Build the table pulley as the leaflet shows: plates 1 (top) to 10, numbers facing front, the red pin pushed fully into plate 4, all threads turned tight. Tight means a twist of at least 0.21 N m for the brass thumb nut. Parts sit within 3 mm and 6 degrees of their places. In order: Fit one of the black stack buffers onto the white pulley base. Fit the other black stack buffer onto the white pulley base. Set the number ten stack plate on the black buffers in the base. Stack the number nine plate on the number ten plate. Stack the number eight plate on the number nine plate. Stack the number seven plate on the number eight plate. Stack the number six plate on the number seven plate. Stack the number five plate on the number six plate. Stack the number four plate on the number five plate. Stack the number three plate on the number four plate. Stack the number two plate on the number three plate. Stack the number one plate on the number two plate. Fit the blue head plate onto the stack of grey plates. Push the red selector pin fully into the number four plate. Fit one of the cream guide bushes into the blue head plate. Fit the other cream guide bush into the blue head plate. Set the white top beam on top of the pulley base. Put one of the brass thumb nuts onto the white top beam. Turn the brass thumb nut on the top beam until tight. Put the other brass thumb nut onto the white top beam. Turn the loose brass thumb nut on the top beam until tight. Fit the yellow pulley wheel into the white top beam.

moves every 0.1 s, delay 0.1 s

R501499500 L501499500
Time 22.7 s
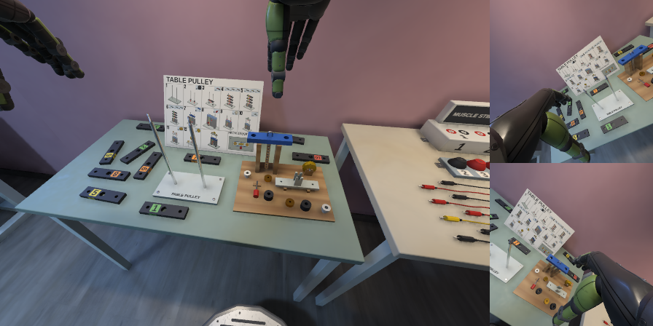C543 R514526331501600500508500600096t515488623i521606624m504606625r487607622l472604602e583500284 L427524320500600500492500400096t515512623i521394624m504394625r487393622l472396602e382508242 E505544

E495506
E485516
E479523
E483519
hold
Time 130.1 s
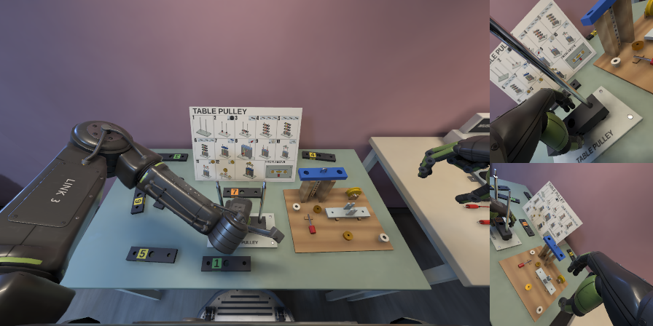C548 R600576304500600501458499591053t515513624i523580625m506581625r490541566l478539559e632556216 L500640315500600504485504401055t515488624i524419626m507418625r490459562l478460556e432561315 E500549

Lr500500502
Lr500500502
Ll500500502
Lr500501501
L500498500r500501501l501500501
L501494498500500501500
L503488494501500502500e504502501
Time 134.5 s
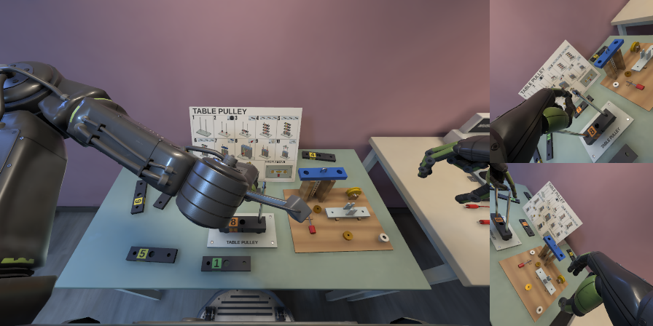C548 R600576304499600501458499591053t515513624i523580625m506581625r490541566l478539559e632556216 L500591308497600503473502404000t533422594i528390622m506459564r490463559l478463554e426535312 E500549

L490500525499527499500
L489504525500529499500
L489505524500529499500
L489505524500529499500
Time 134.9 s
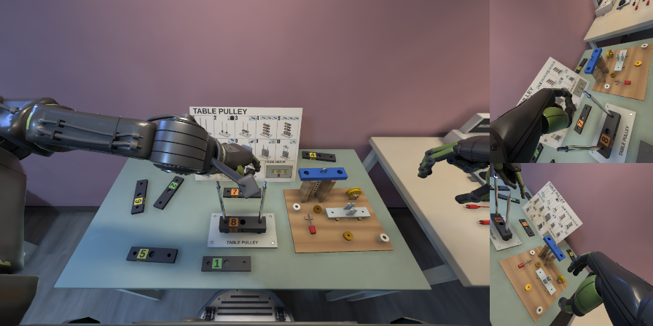C548 R600576304500600501458499591053t515513624i523580625m506581625r490541566l478539559e632556215 L496591320499600503433501425000t533422594i528390622m506459564r490463559l478463554e403543303 E500549

L488505524500529499500
L487506524500529499500
L486507524500529500500
L486507524500529500500
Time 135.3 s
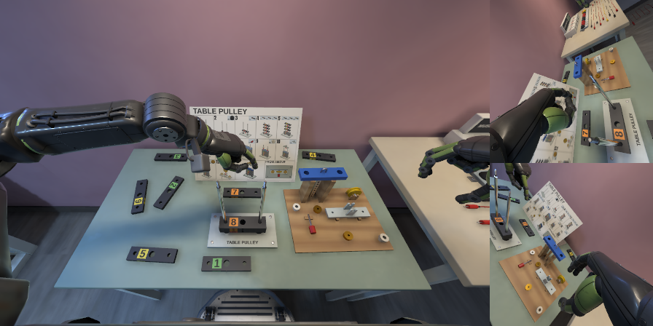C548 R601576304499600501458499591053t515513624i523580625m506581625r490541566l478539559e632556215 L491594329500600502411500455000t533422594i528390622m506459564r490463559l478463554e397547299 E500549

L486506522499528500500
L486506520499526500500
L490504514500519500500
L494503508501512500500
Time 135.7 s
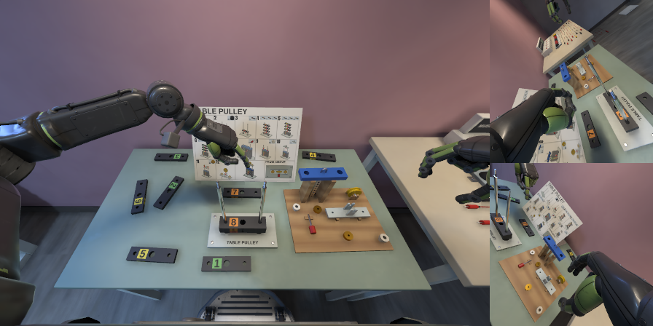C548 R601576303500600500458499591053t515513624i523580625m506581625r490541566l478539559e632556215 L486597339500600499400500495000t533422594i528390622m506459564r490463559l478463554e398554300 E500549

L496501503501506500500
hold
hold
hold
R499501499e500504501 L499501499
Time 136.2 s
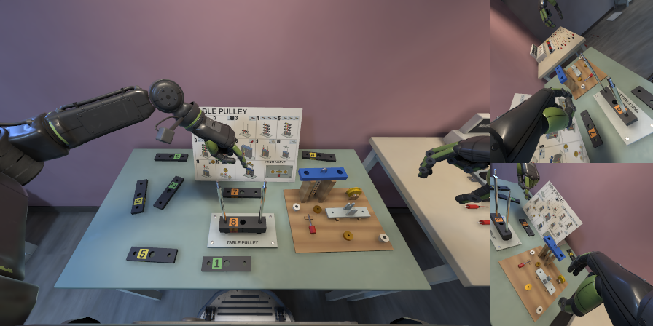C548 R601576304500600501458499591053t515513624i523580625m506581625r490541566l478539559e632556215 L485597340500600500400500500000t533422594i528390622m506459564r490463559l478463554e399555301 E500549

R499506499e500509502 L499506499e501503501
R499513499e500515502 L499513499e501511501
R499519499e500521502 L499519499e501520501
R498524499e500524500 L499525499e501525500
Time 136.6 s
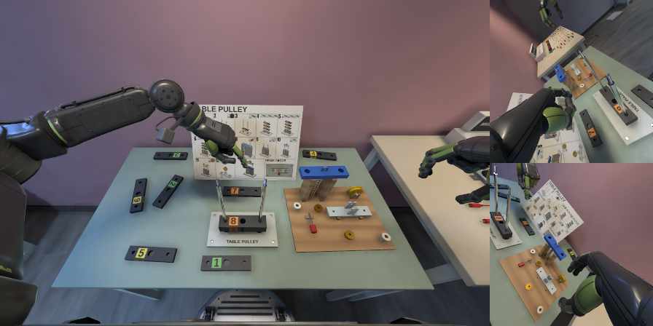C548 R601576303500600500458500591053t515513624i523580625m506581625r490541566l478539559e632556215 L485597340500600500400500500000t533422594i528390622m506459564r490463559l478463554e399553301 E500549

R498528499e499524498 L499529499e501526500
R499523499e500520499 L499524499e501522500
R499519499e500520500 L499519500e501520500
R499520499e500522501 L499519499e501521500
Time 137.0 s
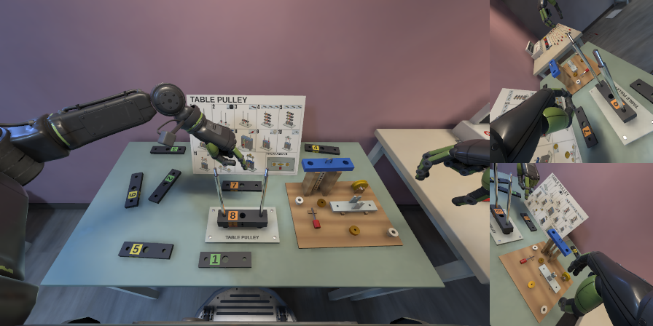C548 R601577303500600500458499591053t515513624i523580625m506581625r490541566l478539559e632558215 L485599340500600500400500500000t533422594i528390622m506459564r490463559l478463554e399555301 E500549

R499519499e500520501 L499519499e501520500
R499518500e500519501 L499519500e501520500
R499516500e500518501 L498517500e501519501
R498514500e501517502 L499515499e501517500
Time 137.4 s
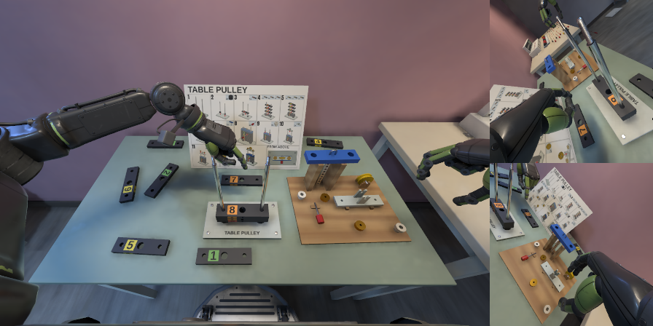C548 R601578304499600501458499591053t515513624i523580625m506581625r490541566l478539559e632558215 L485599340500600500400500500000t533422594i528390622m506459564r490463559l478463554e399556301 E500549

R499512499e501518504 L499512499e501515501
hold
hold
hold
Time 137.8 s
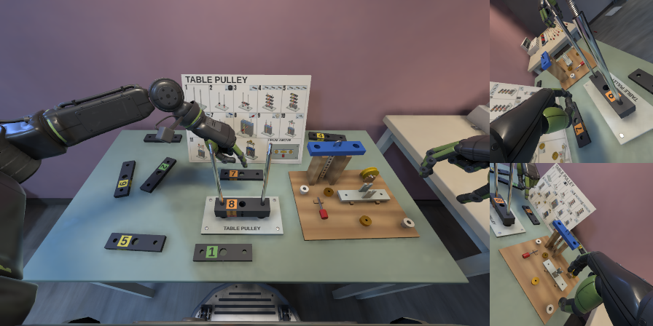C548 R601575304499600500458499591053t515513624i523580625m506581625r490541566l478539559e632556216 L485596340500600500400500500000t533422594i528390622m506459564r490463559l478463554e399553301 E500549

hold
hold
L498507507
L497515515
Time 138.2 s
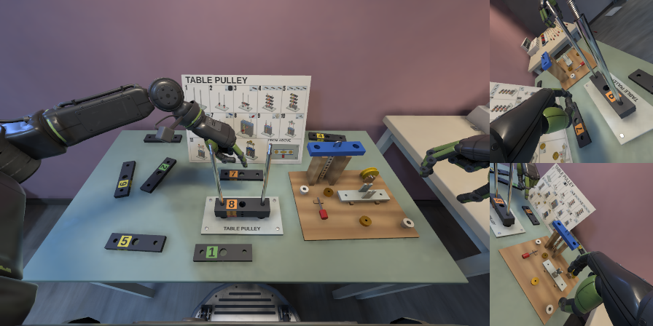C548 R601575304500600500458499591053t515513624i523580625m506581625r490541566l478539559e632556216 L485597340500600500400500500000t533422594i528390622m506459564r490463559l478463554e399554302 E500549

L496526527
L495535535
L496538530
L497535520
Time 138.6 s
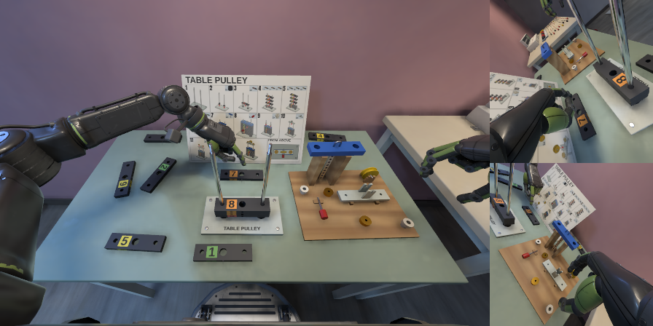C548 R601575303500600501458499591053t515513624i523580625m506581625r490541566l478539559e632556216 L483610352500600499400500500000t533422594i528390622m506459564r490463559l478463554e406561305 E500549

L498525510
L498515502e503504501
L499505499
hold
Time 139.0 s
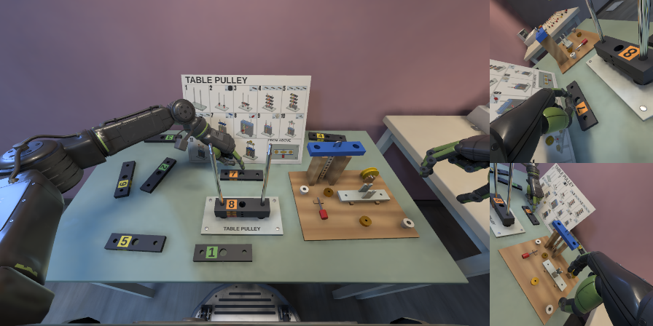C548 R601575304500600501458499591053t515513624i523580625m506581625r490541566l478539559e632556215 L483620356500600500400500500000t533422594i528390622m506459564r490463559l478463554e408565305 E500549

hold
hold
L498504498
L498508497500501500500
L497513497
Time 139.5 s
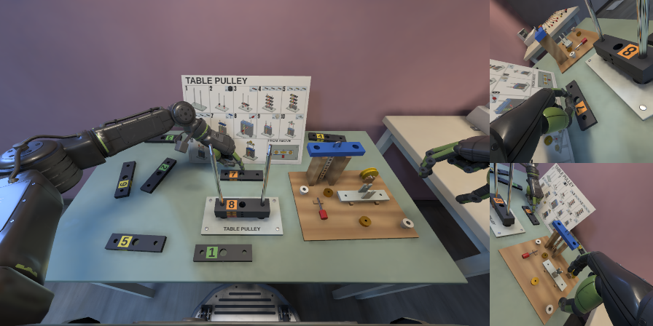C548 R601576303500600501458499591053t515513624i523580625m506581625r490541566l478539559e632556216 L482621355500600500400500501000t533422594i528390622m506459564r490463559l478463554e407566305 E500549

L498515497
L498514498
L499509499
hold
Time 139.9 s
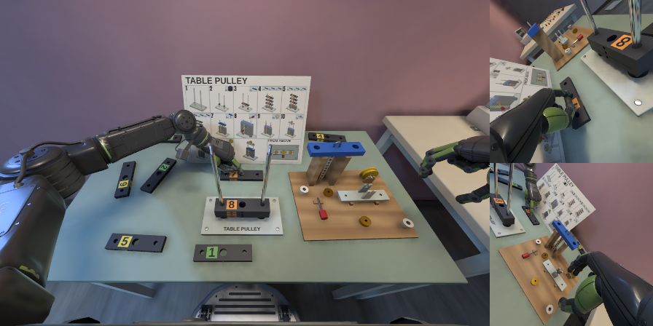C548 R601576303500600501458499591053t515513624i523580625m506581625r490541566l478539559e632556215 L482627355500600500400500501000t533422594i528390622m506459564r490463559l478463554e408569304 E500549

hold
L499499500
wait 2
L497499499
L494499498
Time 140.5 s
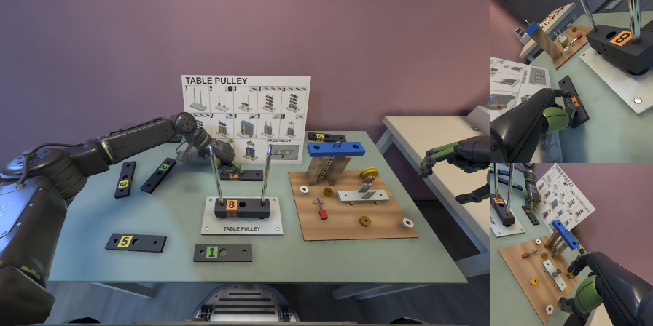C548 R601576303500600501458499591053t515513624i523580625m506581625r490541566l478539559e632556216 L482628355500600500400500501000t533422594i528390622m506459564r490463559l478463554e407569304 E500549

L490499498
L485500498
L480500497
L478499496i501502500
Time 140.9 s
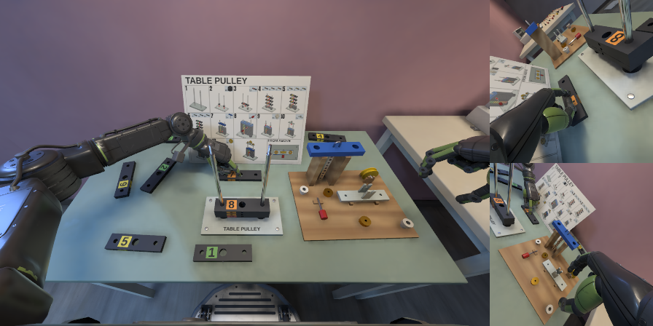C548 R601576303499600500458499591053t515513624i523580625m506581625r490541566l478539559e632556215 L478628354500600500400500501000t533422594i528388621m506459564r490463559l478463554e405569303 E500549

L477499495
L477499496i501503501e486496491
L478500496i500504501
L478499496
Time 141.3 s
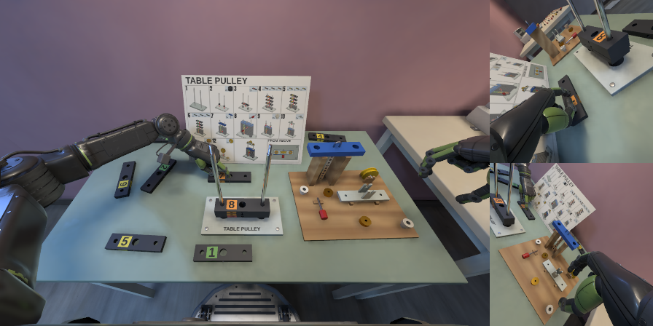C548 R601575303500600500458499591053t515513624i523580625m506581625r490541566l478539559e632556216 L469627352500600500400500501000t533422594i529388620m506459564r490463559l478463554e399569299 E500549

L477499496i500504502
L477500496i500504502
L477500496
L477500496
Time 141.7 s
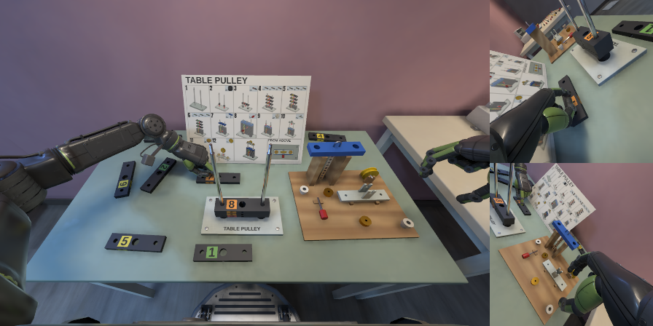C548 R601575304499600501458499591053t515513624i523580625m506581625r490541566l478539559e632556216 L459627351500600500400500501000t533422594i529390621m506459564r490463559l478463554e392568293 E500549

L477500496
L478500496
L477500496e491495492
L478500496
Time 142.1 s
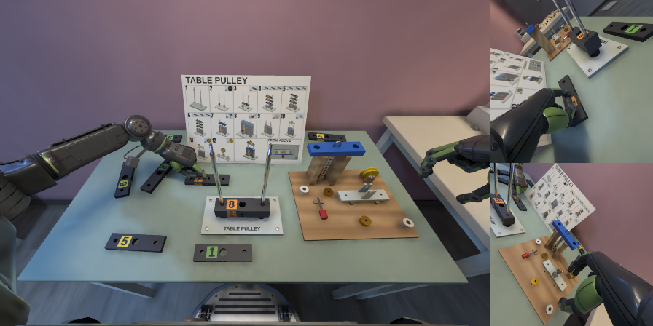C548 R601575304499600501458499591053t515513624i523580625m506581625r490541566l478539559e632556216 L450627349500600500400500501000t533422594i529390621m506459564r490463559l478463554e389568290 E500549

L480499497
L483500497
L488500498
L492500499
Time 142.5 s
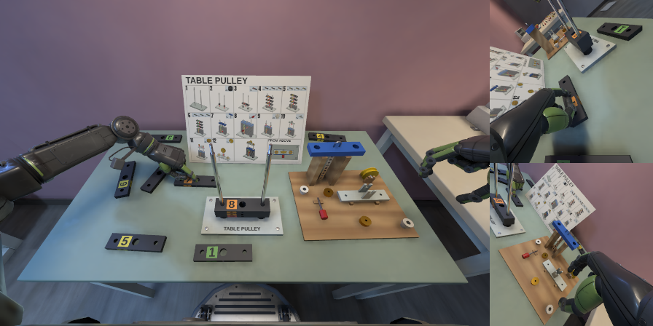C548 R601575304500600501458499591053t515513624i523580625m506581625r490541566l478539559e632556216 L442627348500600500400500501000t533422594i529390621m506459564r490463559l478463554e385567286 E500549

hold
L498500500
hold
hold
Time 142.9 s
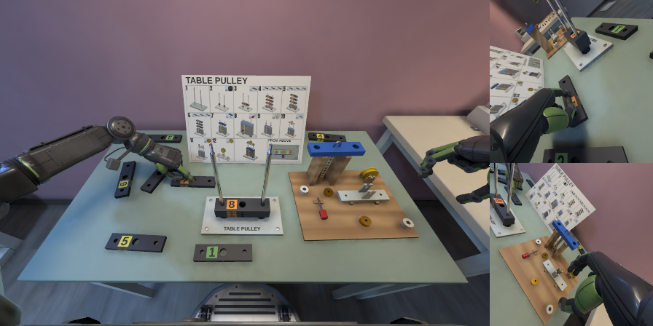C548 R601575304500600501458499591053t515513624i523580625m506581625r490541566l478539559e632556216 L440627348500600500400500501000t533422594i529391622m506459564r490463559l478463554e385567286 E500549

L500492500i499502501
L500485500
L499481500i500501500
L499483500i500499499
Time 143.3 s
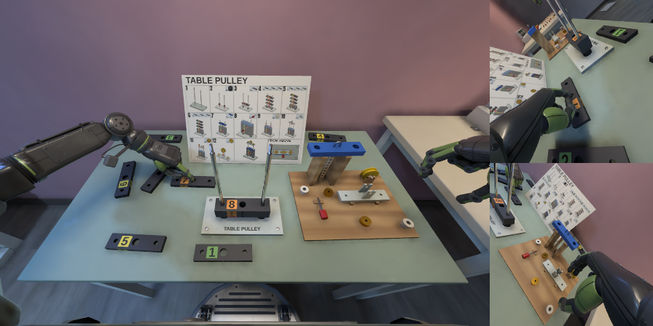C548 R601575304500600501458499591053t515513624i523580625m506581625r490541566l478539559e632556216 L440622348500600500400500501000t533422594i528393622m506459564r490463559l478463554e384565285 E500549

L500489500i500498499
Li500498499
hold
hold
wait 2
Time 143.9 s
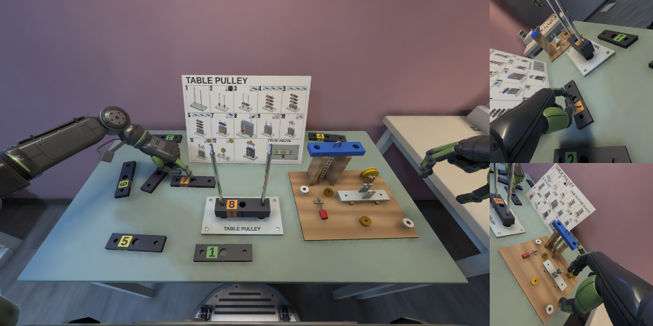C548 R601575304500600501458499591053t515513624i523580625m506581625r490541566l478539559e632556216 L440620348500600500400500501000t533422594i528391621m506459564r490463559l478463554e384564285 E500549

L500500500
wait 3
Lt500502502m500501500
Lt499515515i499501501m499502512r500499501
Lt493547531i497504503m499491540r500499503l500499501
Lt489574528i496504503m500459557l501500501
Lt487568515i496505503m501435547r500498505l501499504
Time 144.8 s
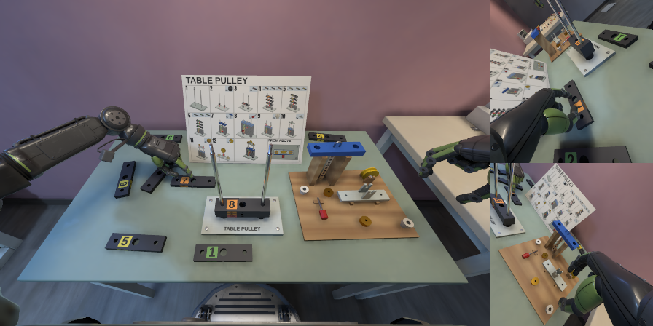C548 R601575304500600501458499591053t515513624i523580625m506581625r490541566l478539559e632556216 L440620348500600500400500501007t530448618i527392623m505460590r490462560l478463555e384564286 E500549

Lt488550500i498501501m501443522r500498505
Lt492525496
Lm501489499l500499502
hold
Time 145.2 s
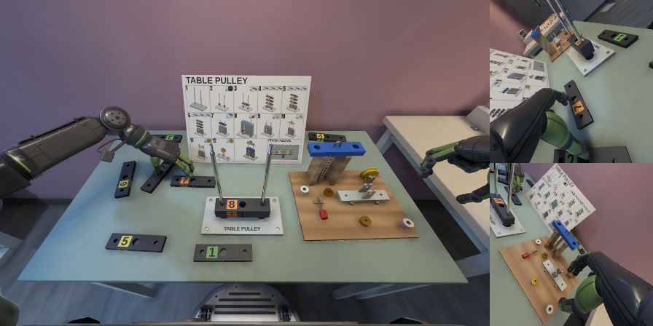C548 R601575304500600501458499591053t515513624i523580625m506581625r490541566l478539559e632556216 L440620348500600500400500501096t516511623i524394624m506396625r490460566l479462559e384564286 E500549

L501496500500498500500t499489501i500512501m500512500
L504491502500494500500t500487501m500512500
L509482504501487500500t500486501i500513500m500512500
L515472506501480500500t500489500i500510500m500512500
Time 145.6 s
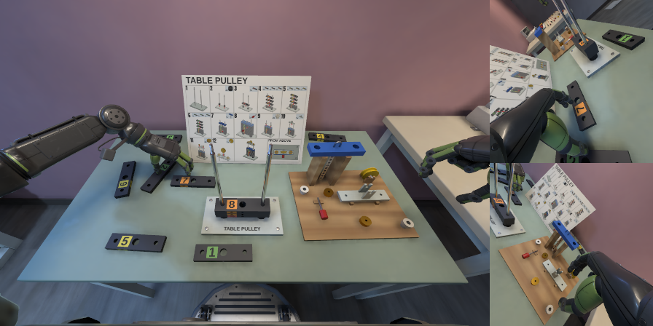C548 R601575304500600501458499591053t515513624i523580625m506581625r490541566l478539559e632556216 L442617348500600500400500495080t515501625i524406626m506406625r490460566l479461559e384563285 E500549

L519464508501475500500t500496500i500501500m500503500e496481498
L521460509501472500500t500491500i500504500m500505500r500500499l500500499
L521459509500471500500t500496500i500504500m500505500r499500500l501500500
L521460508500470499500t500496500i500504500m500505500
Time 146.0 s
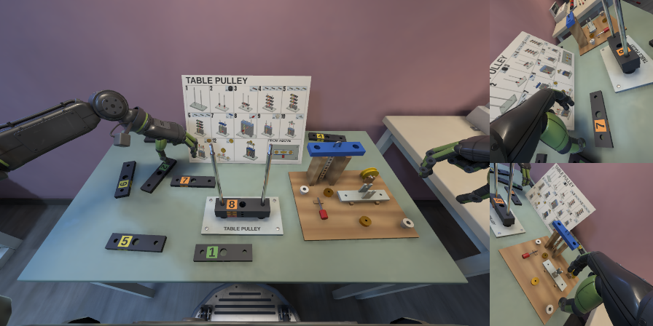C548 R601575304500600501458499591053t515513624i523580625m506581625r490541566l478539559e632556216 L451600353499600501412500453062t515490625i524413625m506414625r490460565l479461559e383554285 E500549

L521465506501470499500t500498500i500505500m500504500r500500501l500500501
L518476502501470500500t500490499i500505500m500504499r500500499l500500499
L513494495500471500500t500499500i500502500m500501500r501500500l500499500
L507516488500472500500l501500500
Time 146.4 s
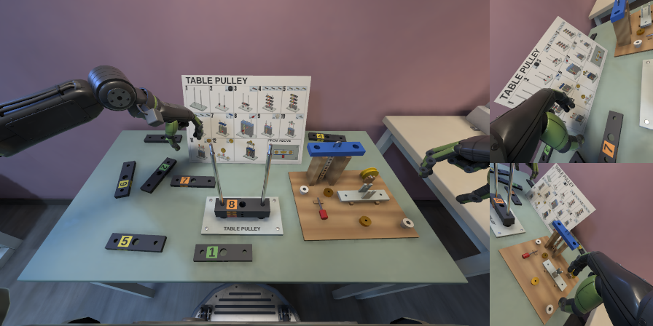C548 R601575304500600501458499591053t515513624i523580625m506581625r490541566l478539559e632556216 L458589354498600503436501423052t515485624i524418626m506419625r490460566l479461559e384549287 E500549

L503535484500475500500i500499500r500500501l500500501e499508500
L499548483500479500500e500514501
L498550486500484500500
L498545490500489500500
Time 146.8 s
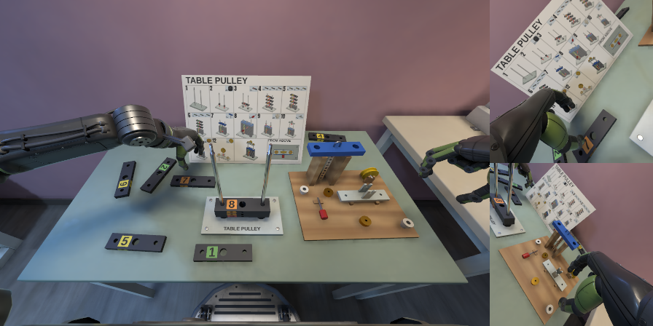C548 R601575303500600500458499591053t515513624i523580625m506581625r490541566l478539559e632556216 L459608347497600502468501405056t515488625i524418626m506418625r490460566l478461560e385554288 E500549

L499533495
L499521498500498500500
L500510500
hold
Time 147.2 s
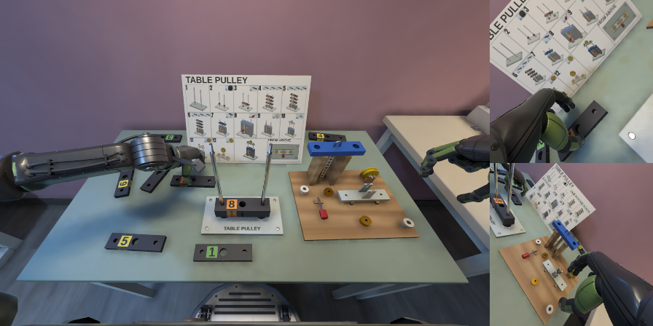C548 R601575304500600501458499591053t515513624i523580625m506581625r490541566l478539559e632556216 L459618346497600502473501404056t515488625i524418626m506418625r490460566l478461560e385559288 E500549

L499500500
hold
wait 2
L497502499
L494506499
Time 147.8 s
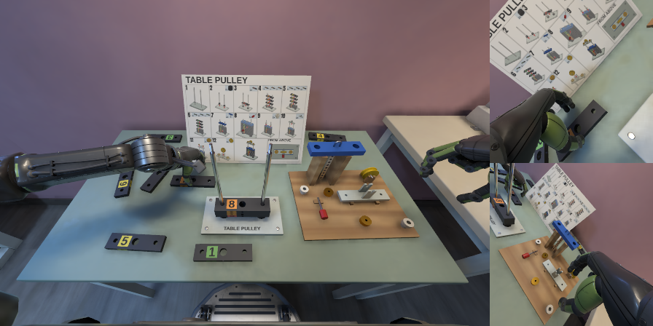C548 R601575304500600501458499591053t515513624i523580625m506581625r490541566l478539559e632556216 L459619346497600502473501404056t515488625i524418626m506418625r490460566l478461560e385559288 E500549

L494512499
L496516499
L498514499500499500500
L499509499
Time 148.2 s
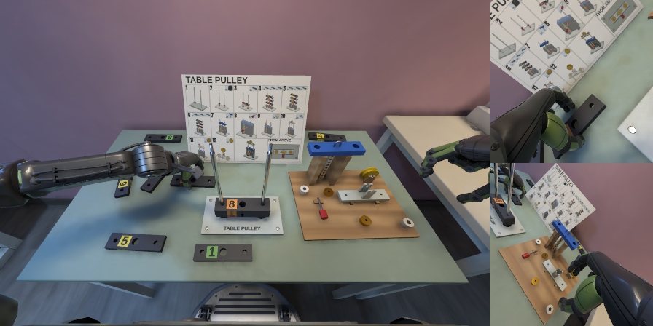C548 R601575304500600501458499591053t515513624i523580625m506581625r490541566l478539559e632556216 L457624345497600502474501404056t515488625i524418626m506418625r490460566l478461560e385561287 E500549

L500504499
L500501500
hold
Lt500495500i500505500m500505500
hold
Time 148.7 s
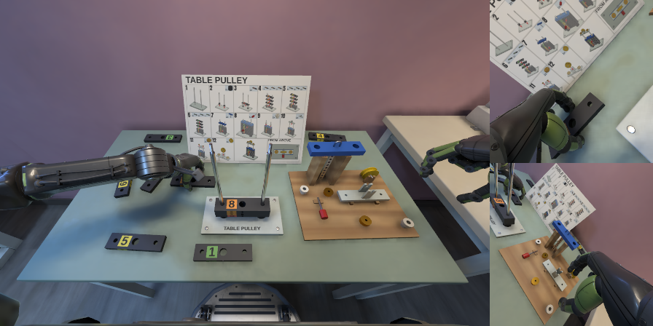C548 R601575304500600501458499591053t515513624i523580625m506581625r490541566l478539559e632556216 L457626345497600502474501403055t515488624i524418626m506419625r490460566l478461560e385562287 E500549

Li500505500m500505500
Lt500495500i500505500m500505500
Li500505500m500505500
Lt500495500i500505500m500505500
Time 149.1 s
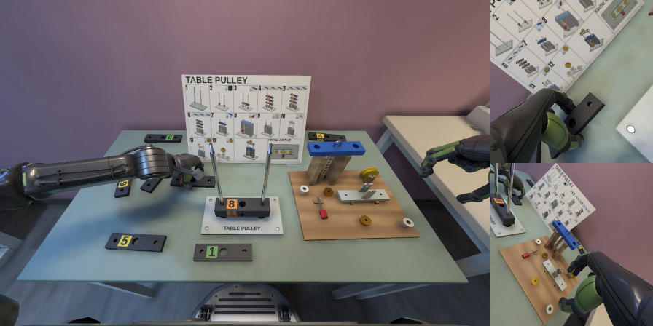C548 R601575304500600501458499591053t515513624i523580625m506581625r490541566l478539559e632556216 L457626345497600502474501403046t515485625i524424626m506425625r490460566l478461560e385562287 E500549

Li500506500m500505500
Lt501495500i500501500m500505500
Lt501495500m500505500
Lt500499500m500505500
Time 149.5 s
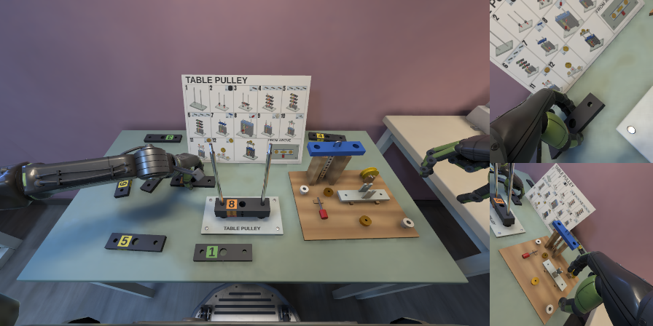C548 R601575304500600501458499591053t515513624i523580625m506581625r490541566l478539559e632556216 L457626345497600502474501403040t515483625i524426626m506431626r490460566l478461560e385562287 E500549

Lt501488498i499508498m500505498r500500499l501500499
Lt502477495i499514497m500510496r500500497l501500497
Lt503467491i498517496m499513494
Lr500500497
Lt503468490i498515496m499514494r500500497l501500497
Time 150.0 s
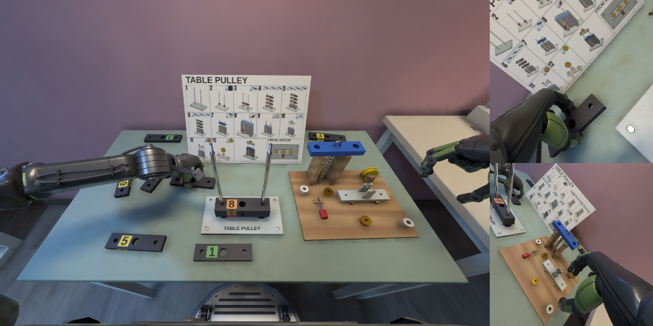C548 R601575304500600501458499591053t515513624i523580625m506581625r490541566l478539559e632556216 L457626345497600502474501403035t514481624i524430625m506433625r490460563l479461557e385562287 E500549

hold
Lt503469491r500500497
Lr500500497l500500498
hold
hold
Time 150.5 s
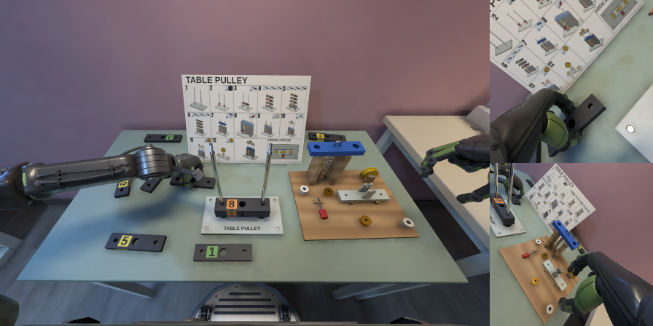C548 R601575304500600501458499591053t515513624i523580625m506581625r490541566l478539559e632556216 L457626345497600502474501403034t514480624i524430625m506433625r490461559l479461553e385562287 E500549

Lr500499498l500499498
hold
hold
Lr499499499l500499499
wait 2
L499496501r500498499l500499500
L499490500e499492500
L500476500
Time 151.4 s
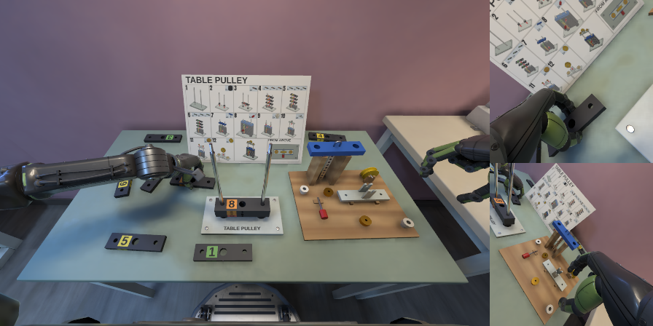C548 R601575304500600501458499591053t515513624i523580625m506581625r490541566l478539559e632556216 L457625345497600502474501403034t514480624i524430625m506433625r490458556l478459551e385561287 E500549

L500462497501501500500
L501449494
R499499499 L502440491501501500500
L505437490e498472498
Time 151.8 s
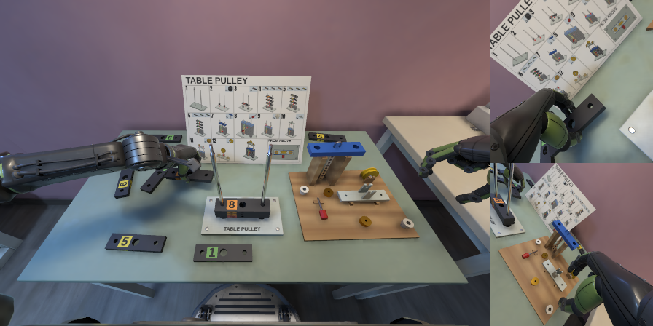C548 R601575304500600501458499591053t515513624i523580625m506581625r490541566l478539559e632556216 L458609343497600503473502404034t514480624i524430625m506433625r490457556l478458551e383554285 E500549

L509437490e504472504
L517439492500499500500e510472511
L523440492500498500500e518470517
L527442490500497500500e524466519
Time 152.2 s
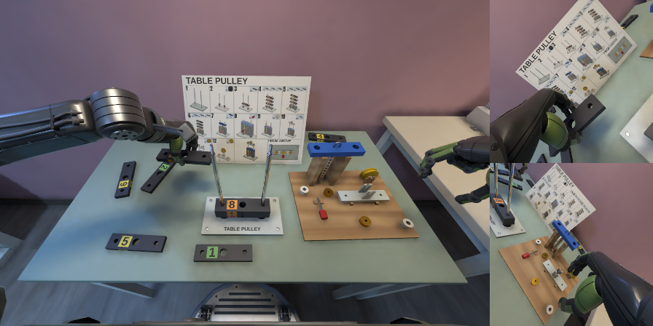C548 R601575304500600500458499591053t515513624i523580625m506581625r490541566l478539559e632556216 L463583339497600503474503403034t514480624i524430625m506433625r490457556l478458551e387541289 E500549

L529444487500496501500e528464519
L532447483500495501500e531463518
L534450480501495500500e535462515
L535456476501496500500e537463511
